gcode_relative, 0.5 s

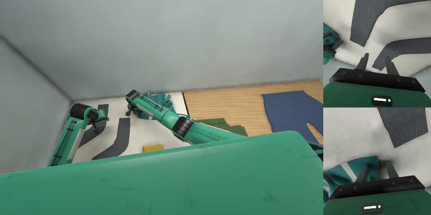R 581 100 815, 0 0 -100, 36 93 0, 50. L 494 307 935, 26 -2 -97, -22 97 -7, 50. Base. Camera 122 -8 1610, 52 -8 -85, -14 -99 0

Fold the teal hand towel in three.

T1 G91 G1 X-3.9 Y-10.3 Z-0.6 A0.1 B0.1 C0.1 S19.9
